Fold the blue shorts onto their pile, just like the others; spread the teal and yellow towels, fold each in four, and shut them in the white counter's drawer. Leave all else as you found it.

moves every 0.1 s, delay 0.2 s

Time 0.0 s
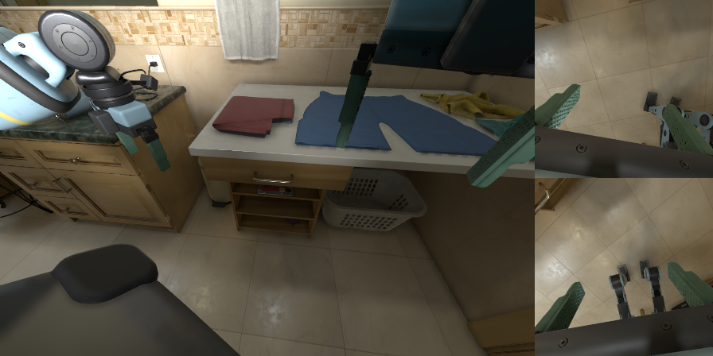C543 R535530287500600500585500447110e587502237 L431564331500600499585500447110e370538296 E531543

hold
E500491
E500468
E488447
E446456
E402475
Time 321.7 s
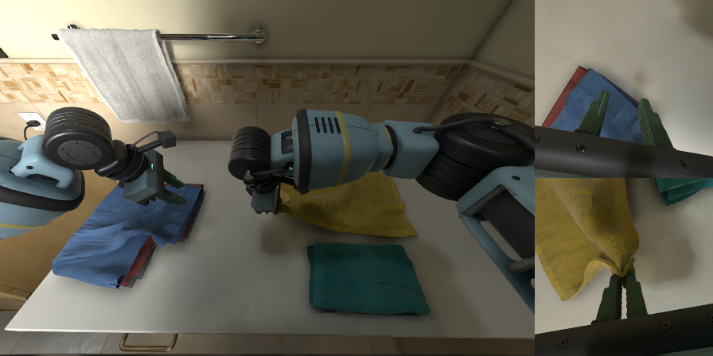C546 R507602319527594520487524404008e568541297 L446589319526593527533518407039e375570264 E500546

hold
hold
R500500500
hold
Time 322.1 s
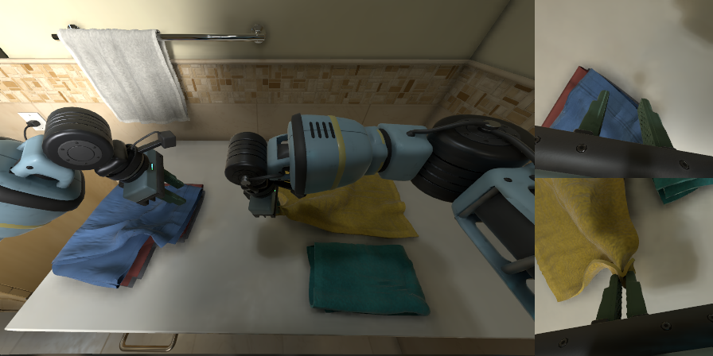C546 R506602319527594520488524404008e567542297 L446589319526593527533518407039e374570264 E500546

hold
R498503499499499500500
R497505499498498500500
R495508498497498500500
R493511497496498500500
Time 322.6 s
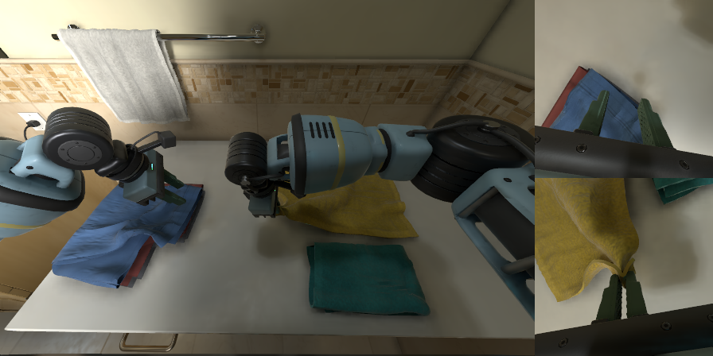C546 R506603318527594519488523403008e567542297 L446589319526593527533518407039e374570264 E500546

R493513496496497499500
R494512497496497499500
R494512497497497499500
R495512497497497499500
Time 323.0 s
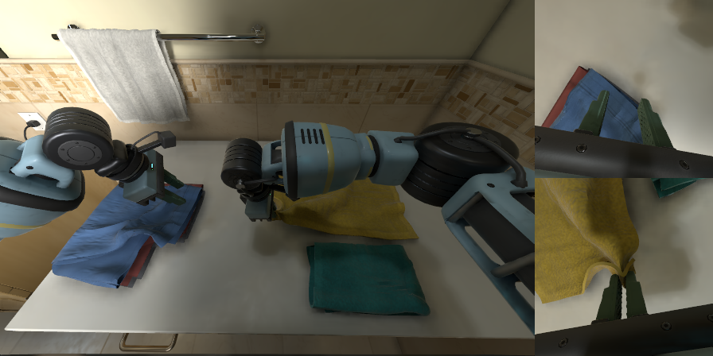C546 R503608317527595515492518402008e563546297 L446589319526593527533518407039e374570264 E500546

R496510498
R497507499499499500500
R499503500499499500500
R500501500
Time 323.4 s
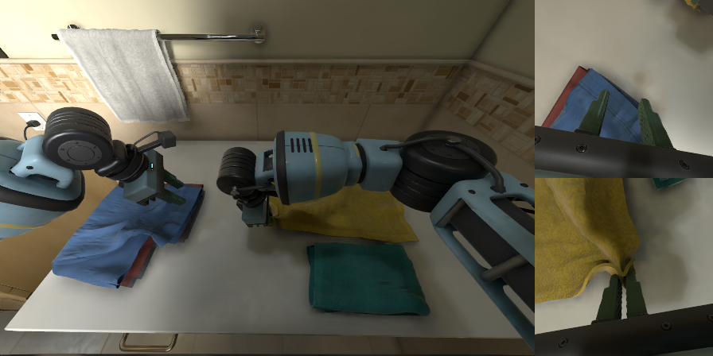C546 R501612316528595513495514401008e561548297 L446589319526593527533518407039e374570264 E500546

hold
hold
R499500499500500500528
R498498499
R497495498
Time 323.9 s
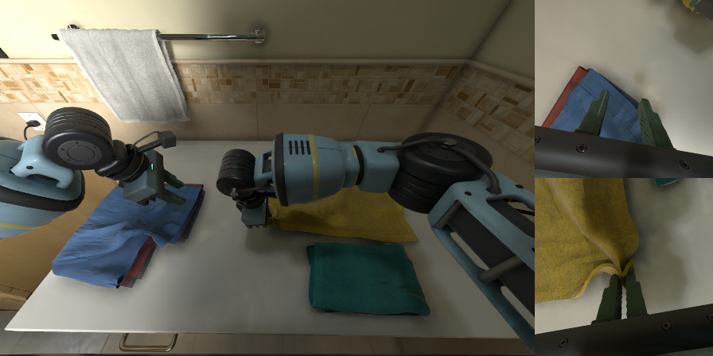C546 R501613316528595512495514401008e561548297 L446589319526593527533518407039e374570264 E500546

R497494498
R498494498
R498494499
R497494499
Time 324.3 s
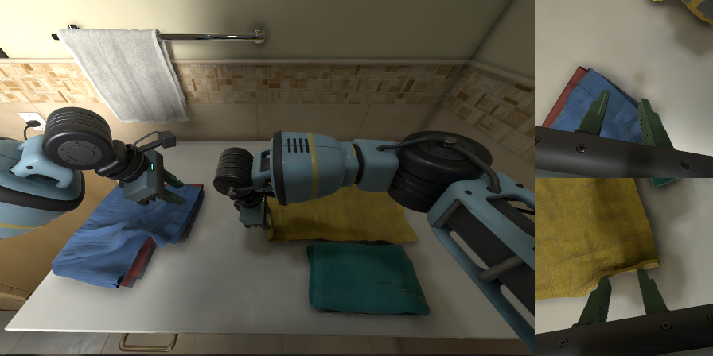C546 R500611315528595512495514401036e560547297 L446589319526593527533518407039e374570264 E500546

R498494499
R498493499
R499493500
R499493500
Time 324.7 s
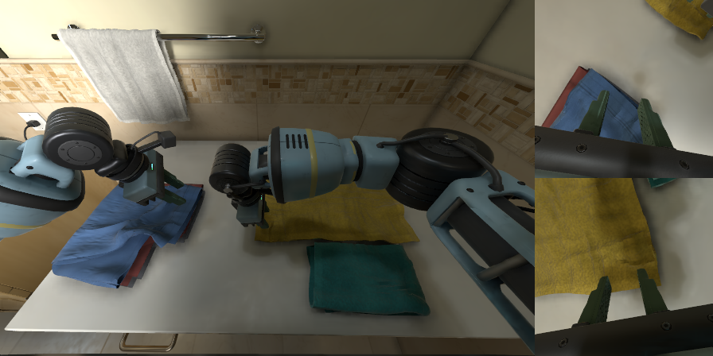C546 R499608315528595512495514401036e559546297 L446589319526593527533518407039e375570264 E500546

hold
hold
R500500500
hold
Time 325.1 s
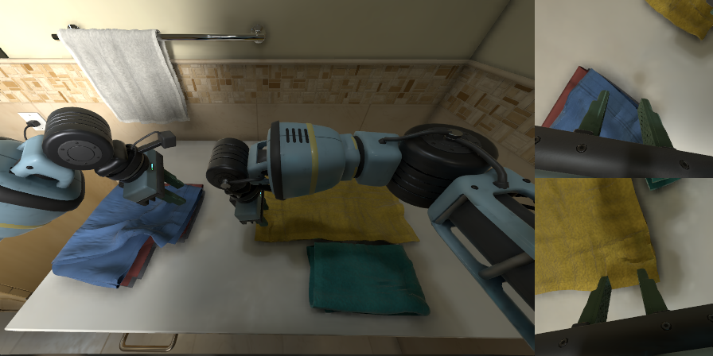C546 R499606315528595512495514401036e559545297 L446589319526593527533518407039e374570264 E500546

R501498500500500500504
R507492501500500501500
R515484503499500502500
R524475505499499504500
R531470507499499505500
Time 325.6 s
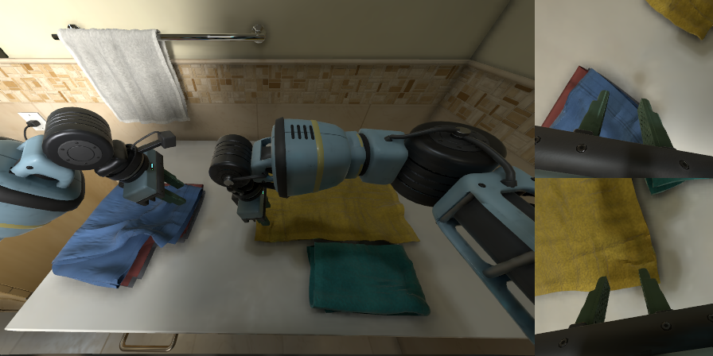C546 R502602315526596511495513401040e563543297 L446589319526593527533518407039e375570264 E500546

R535474507498499505500e543485494
R536482507498499505500
R538491507499499504500
R539497507
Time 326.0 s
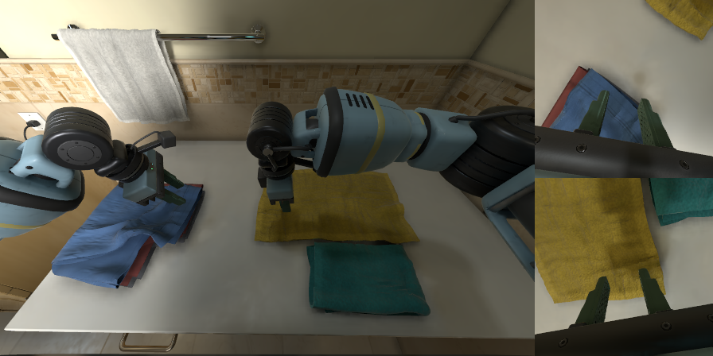C546 R516591318518598510496511401040e581537295 L446589319526593527533518407039e374570264 E500546

R540500507499500502500
R541500507499499503500
R541500507500499503500
R542500507500500502500
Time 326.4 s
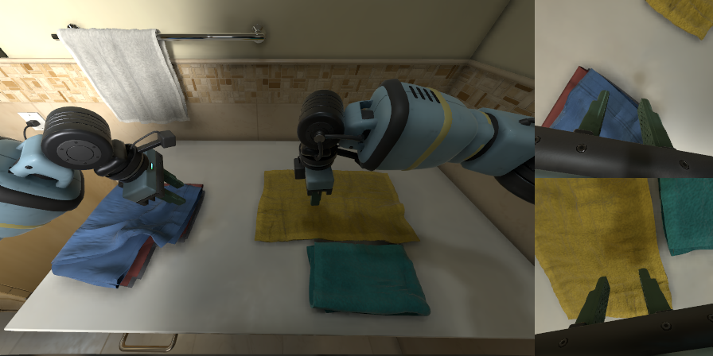C546 R534591321514599509497510401040e599538289 L446589319526593527533518407039e374570264 E500546

R543500507500499502500
R544500507500499503500e534500476
R544500506
R544500506500499502500
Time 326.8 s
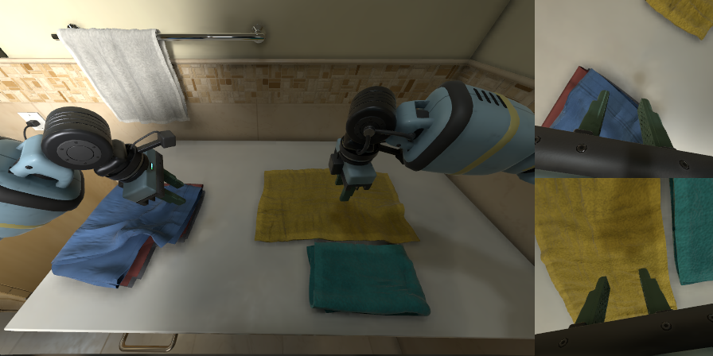C546 R553591324510599510497510401040e614539279 L446589319526593527533518407039e374570264 E500546

R545500507500499503500
R547500507
R548500506499500502500
R548500506499499503500
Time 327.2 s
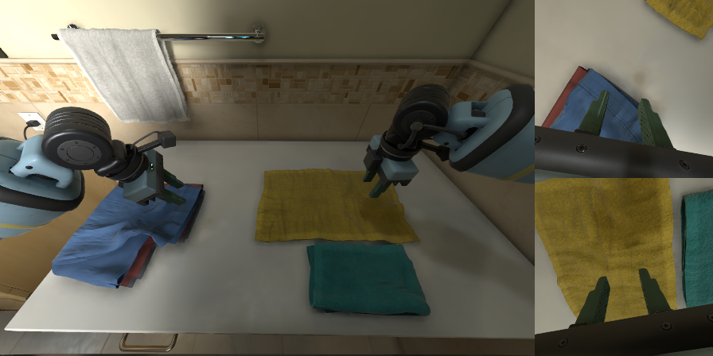C546 R573591327506599509498510400040e626541269 L446589319526593527533518407039e374570264 E500546

R549499507500499503500
R548499506e515499478
R540500505500500501500e510498484
R529500504500500502500
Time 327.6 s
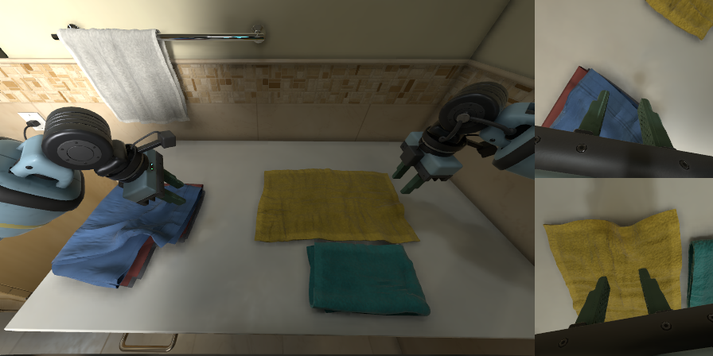C546 R595590329502600509499509400040e633541258 L446589319526593527533518407039e374570264 E500546

R516500502
hold
hold
R499500500
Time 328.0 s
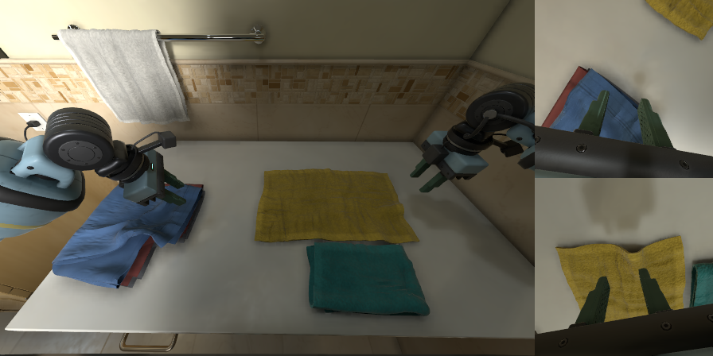C546 R603591330500600509499509400040e635542256 L446589319526593527533518407039e374570264 E500546

hold
hold
R499500499500500499500 L508500507500501501500
R498500497500500497500 L518500514501502501500
R498502495499500496500 L527501521501503502500
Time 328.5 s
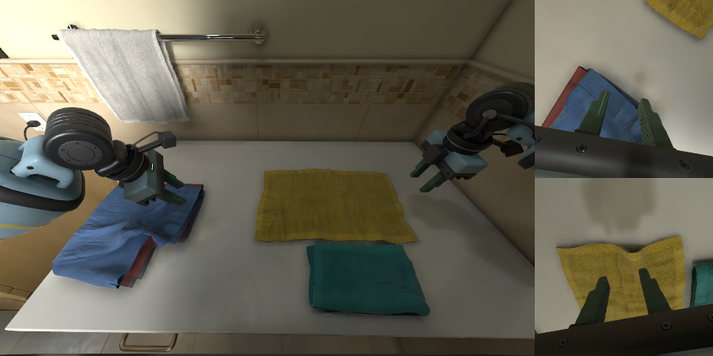C546 R603591330500600509499509400040e635542256 L446589320526593527533518407039e376571266 E500546

R498503493499500496500 L532502527502504503500
R498503493499500496500 L534502529502504504500
R498504493498500495500 L533502527502504504500
R497505492498500495500 L532503526502505504500
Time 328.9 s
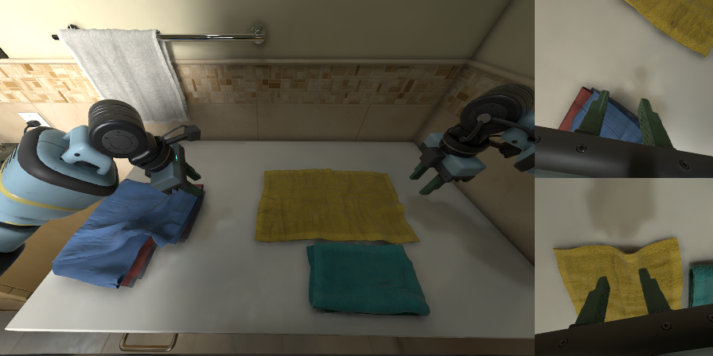C546 R602592328506600508499508400040e635542256 L458590330524593528527521406039e389572278 E500546

R498506492499500495500 L530504526503505503500
R498507493499500496500 L529504525503504503500
R498508493498501496500 L528504524502504503500
R498509493498500495500 L526505523502504503500
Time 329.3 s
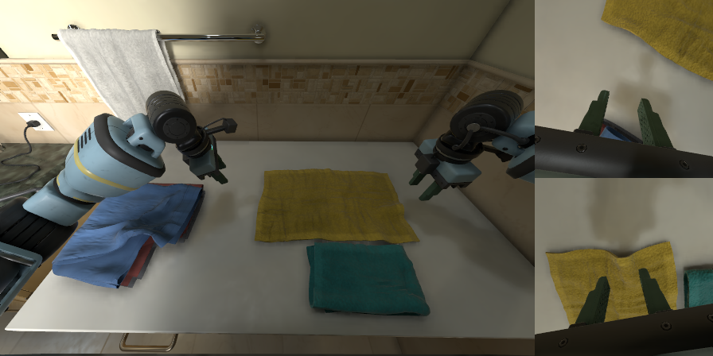C546 R601594324514599505500506400040e634542256 L472591342521593529519525405039e404570287 E500546

R498510493499500495500 L524506522503504503500
R498510493499500495500 L523507521503505504500
R498511493499500496500 L522507520502505503500
R499511494499500496500 L521508520502504503500
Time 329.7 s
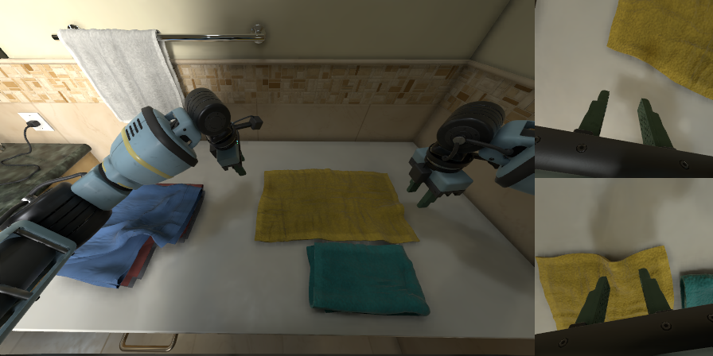C546 R600598321521598503500503400040e634544257 L483594352518593531512529405039e417567292 E500546

R498512493498501495500 L519508519503504503500
R498512493498500495500 L518508518503504504500
R498513493499500496500 L516510517502504503500
R498515494499500497500 L516514516502503502500
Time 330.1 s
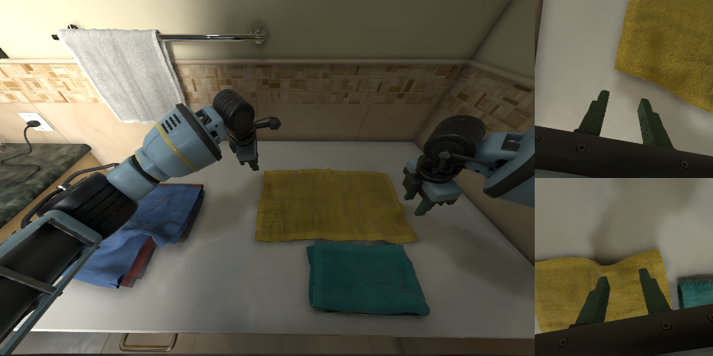C546 R599603318528596501499501400040e633545259 L492597360516593532504532405039e428565295 E500546

R498517494e498502503 L514518514
R498521494 L513526513
R498523494 L511532512500501500500
R498521495 L508529510
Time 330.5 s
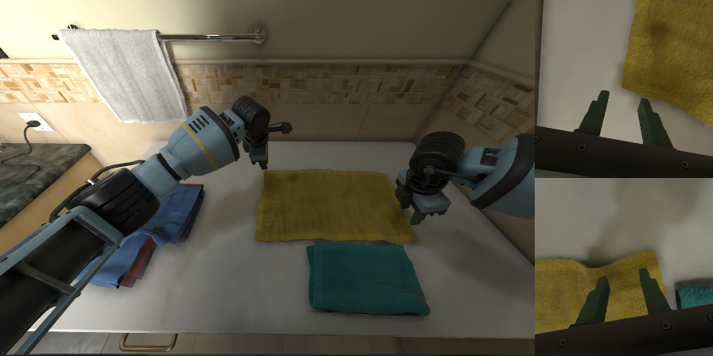C546 R598609315531595500500500400040e632546259 L499604367514593533500534406039e439565295 E500546

R499516497 L505521506
R499508499 L502511503
hold
hold
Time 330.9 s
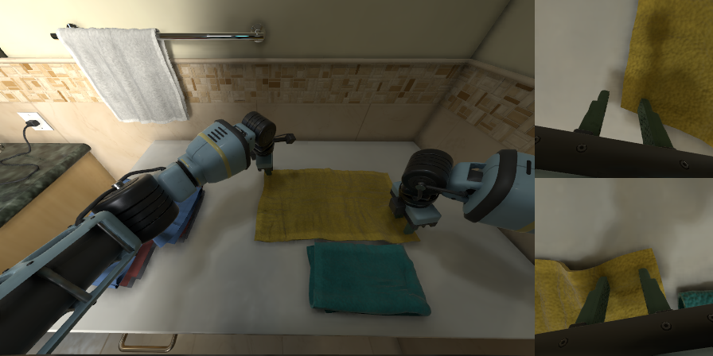C546 R597618314531595500500500400040e632549259 L502615371515593533499534406039e445568294 E500546

hold
L500500500
R501501500
L500501500
R501502500 L501502501
R500502500 L501502501
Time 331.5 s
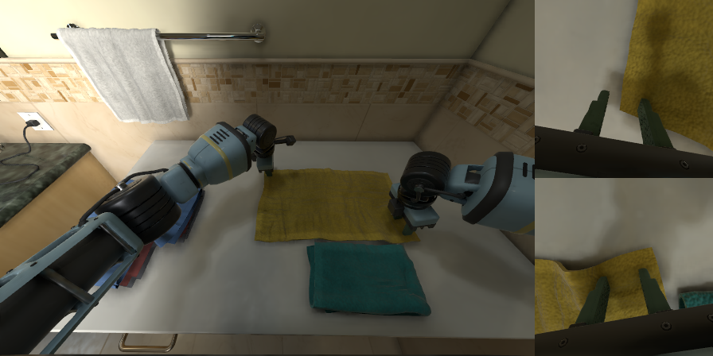C546 R597618314531595500500500400040e632549259 L502615371515593533499534406039e445568294 E500546

R501502500 L501502501
R501502500 L500502500
R501502500 L500502500
R500502500 L500502501
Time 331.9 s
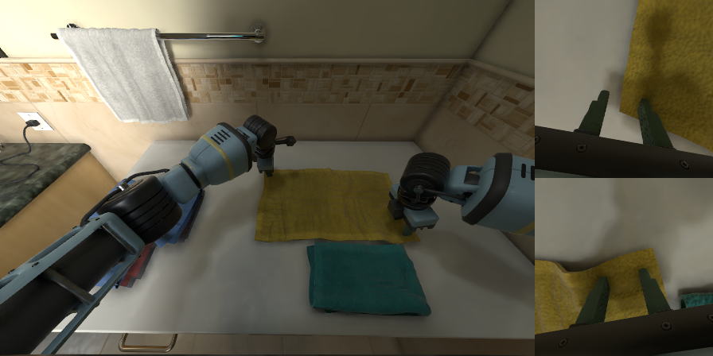C546 R598619314531595500500500400040e632549259 L503616371515593533499534406039e445568294 E500546

R500502500 L500502501
R501502500 L500502501
hold
hold
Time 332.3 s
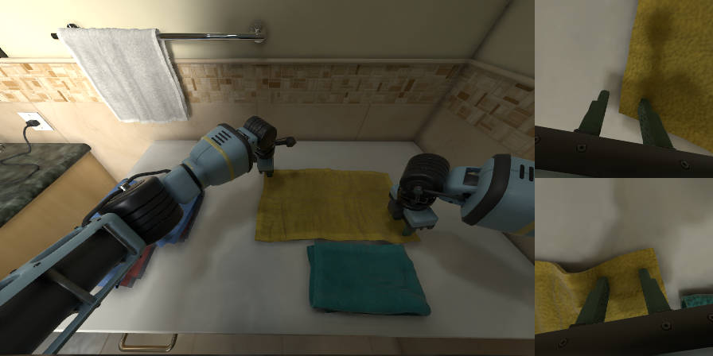C546 R598619314531595500500500400040e632550259 L503617372515593533499534406039e446568294 E500546

hold
L499502501
R501502500 L498502503
L496502504
R502502500 L495502504
L494502505
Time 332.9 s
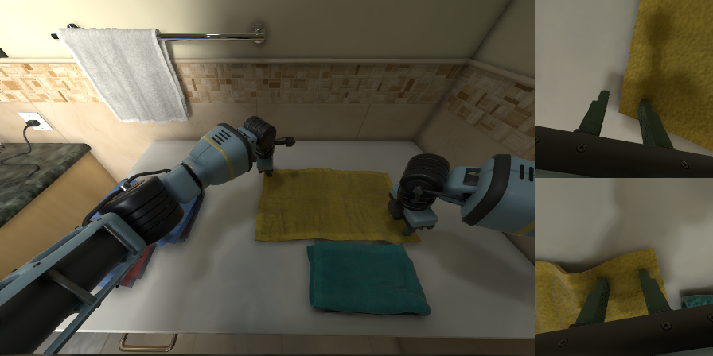C546 R598619314531595500500500400040e632550259 L502617373515593533499534406039e446568294 E500546

R502502500 L495502505
L495502505
R502501500 L495502504
L495502504
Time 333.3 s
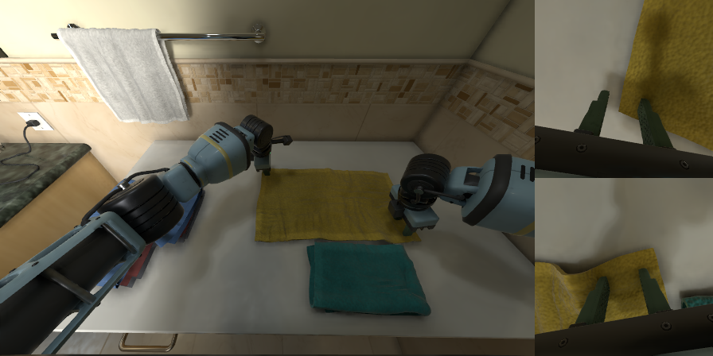C546 R598619314531595500500500400040e633550259 L500617374515593533499534406039e446567294 E500546

R502502500 L495502504
R502502500 L495502505
L495502505
R502502500 L495502504
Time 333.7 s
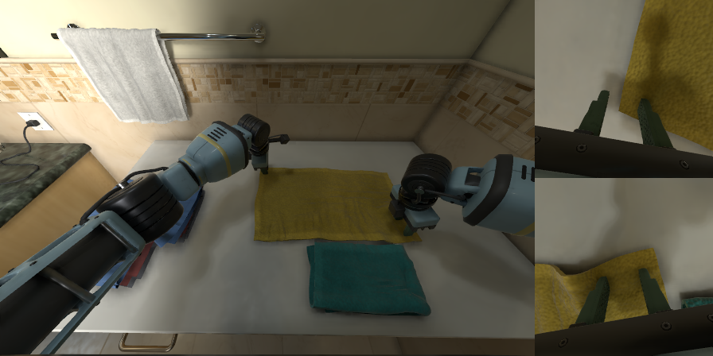C546 R599619314531595500500500400040e633550259 L498617376515593533499534406039e446566294 E500546

L495502504
R502501500 L495502504
hold
hold
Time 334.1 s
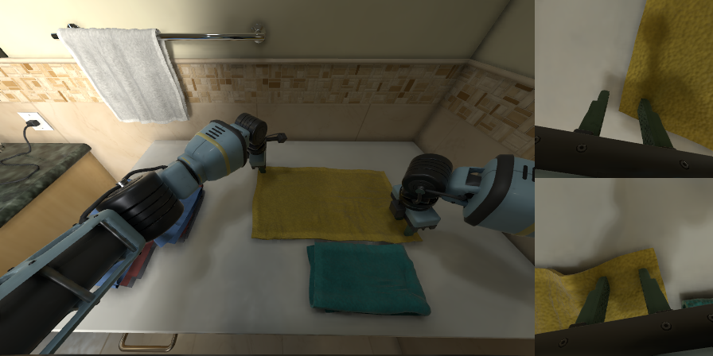C546 R599619314531595500500500400040e633550259 L496617378515593533499534406039e447566295 E500546

hold
R500496500 L500497500
R500491500 L500491500
R500486500 L499486498499500500500
R500483501 L499484495498500500500
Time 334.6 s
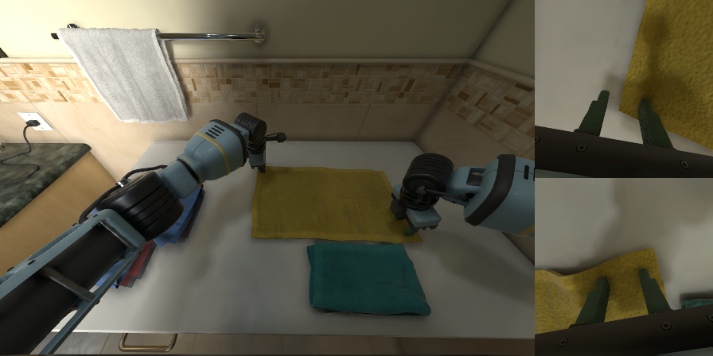C546 R599618314531595500500500400040e633549258 L496616377515593533499534406039e446565295 E500546

R500483504500500502500 L498485490496500500500
R500485506500501503500 L496488485494499500500
R500487510500501503500 L493490481493499500500
R500488513500500503500 L492491477493500500500
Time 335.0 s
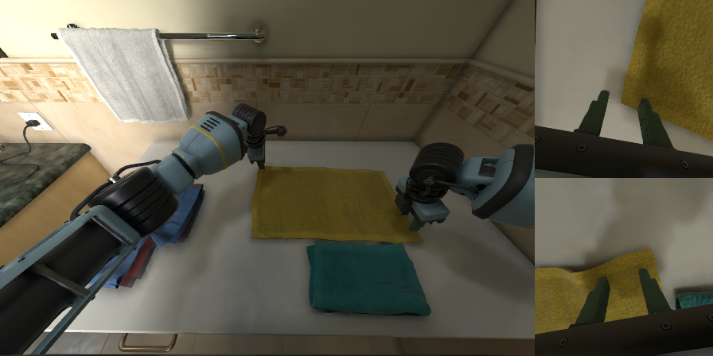C546 R599611315529596500499500400040e634547258 L495609374514595529499530404039e442563295 E500546

R500491514500500503500 L493493476493500500500
R500493515500500502500 L494495475493500500500
R501496515500500503500 L496497475493500500500
R501498515500500503500 L498499476493500500500
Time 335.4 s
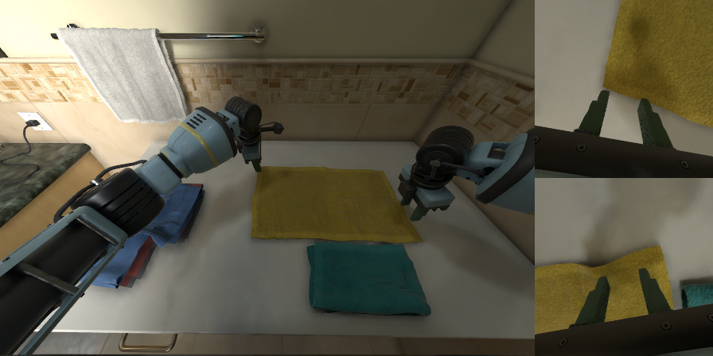C546 R600606320525597500499500400040e632546260 L492605364514597520500520402039e435566295 E500546

R501499516501500503500 L500500477493500500500
R501500517501500504500 L501501477493500500500e494502499
R502501517500500504500 L501502477493500501500
R502501518500500504500 L501503478493500500500
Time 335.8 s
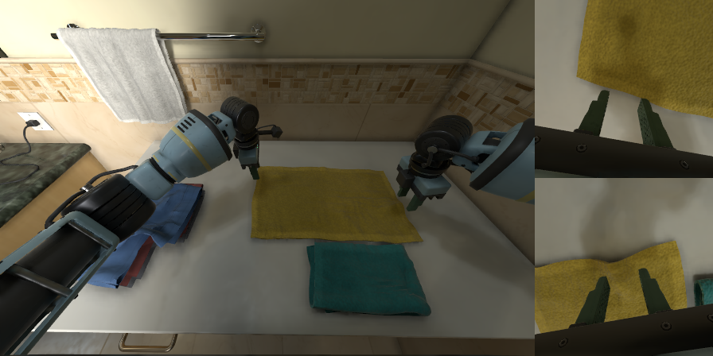C546 R600605327520598500499500400040e630546263 L491605354514599510500510400039e431568294 E500546

R501502515500500503500 L502503482495500500500
R501501511500500502500 L502502486496500500500
R501500506 L502501492
hold
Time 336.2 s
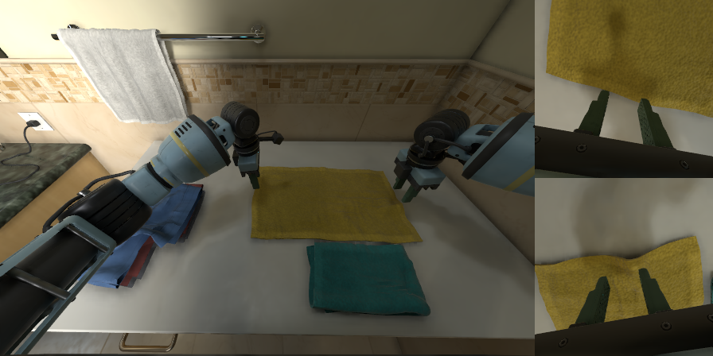C546 R601606334515599500499500400040e627547266 L492606345513599502500502400039e429570293 E500546

hold
hold
R500508500500501501500 L501507499500501500500
R500516500500502502500 L502515498500502500500
R501519500500502503500 L503518497500503500500
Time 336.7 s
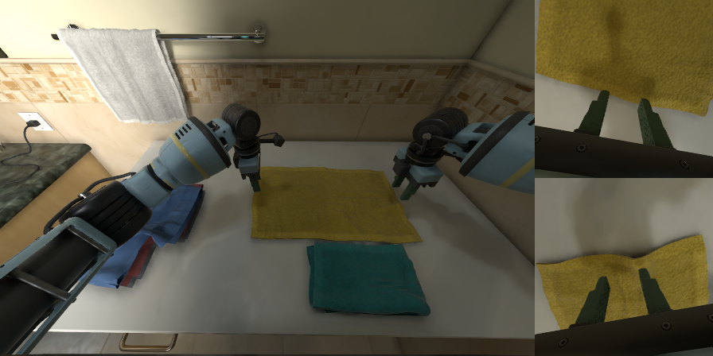C546 R601607335514599500499500400040e627547267 L492607344514599500499500400039e429571293 E500546

R501518501501502503500e501504499 L503517498500503500500
R500518501501502502500 L503517498500503500500
R500517500500502502500 L502516497
R500510500 L502509498500501499500
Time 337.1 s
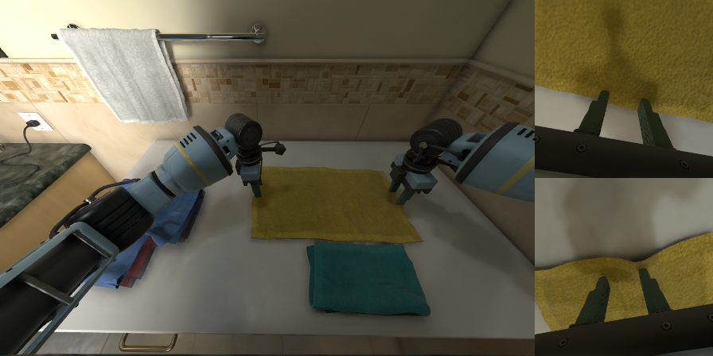C546 R601614335510599500495500400040e627549266 L493614342514599499495500400039e430575292 E500546

hold
L500500500
hold
hold
